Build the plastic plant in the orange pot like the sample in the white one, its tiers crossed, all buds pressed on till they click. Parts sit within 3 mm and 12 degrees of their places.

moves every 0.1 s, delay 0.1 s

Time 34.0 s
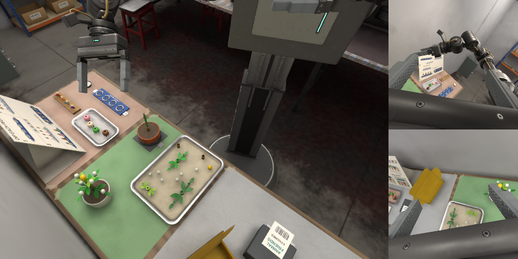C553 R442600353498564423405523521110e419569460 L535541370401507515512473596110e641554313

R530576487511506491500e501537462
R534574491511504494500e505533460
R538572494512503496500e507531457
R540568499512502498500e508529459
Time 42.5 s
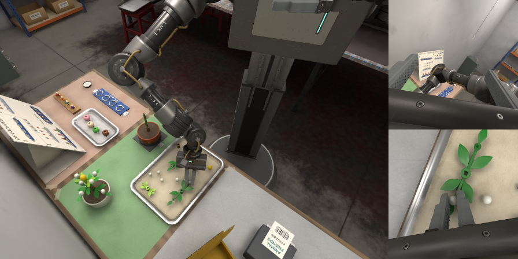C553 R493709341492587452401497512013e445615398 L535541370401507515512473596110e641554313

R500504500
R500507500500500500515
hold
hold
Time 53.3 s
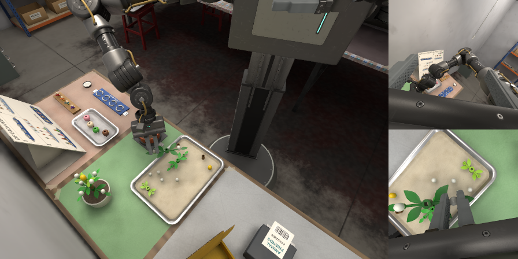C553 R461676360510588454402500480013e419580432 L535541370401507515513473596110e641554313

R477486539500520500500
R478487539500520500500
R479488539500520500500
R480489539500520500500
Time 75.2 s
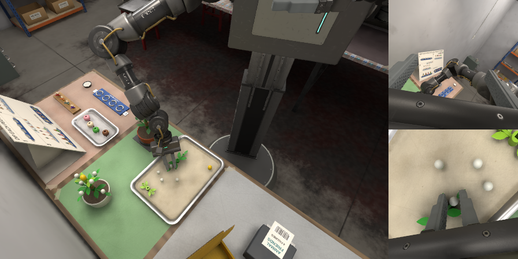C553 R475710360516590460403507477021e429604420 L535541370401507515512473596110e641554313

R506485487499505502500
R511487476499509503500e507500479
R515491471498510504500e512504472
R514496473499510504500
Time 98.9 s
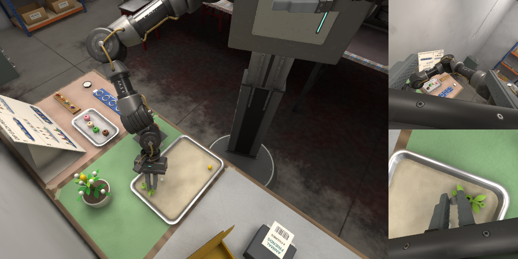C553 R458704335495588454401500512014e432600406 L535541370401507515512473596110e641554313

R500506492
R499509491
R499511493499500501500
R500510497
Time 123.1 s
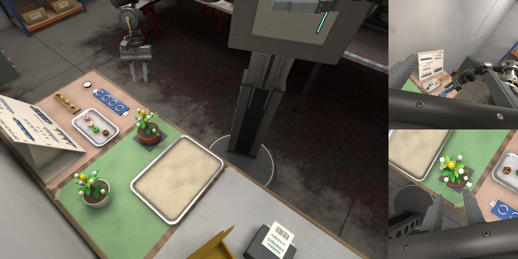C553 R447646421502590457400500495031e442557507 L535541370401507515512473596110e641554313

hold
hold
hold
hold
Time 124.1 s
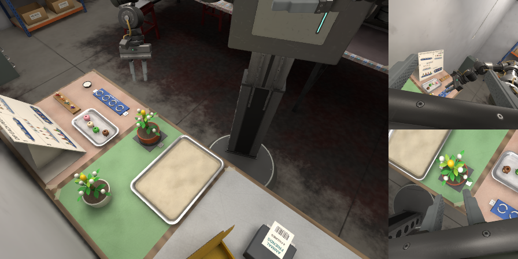C553 R446646422503590457400500495031e443556508 L535541370401507515512473596110e641554313

done
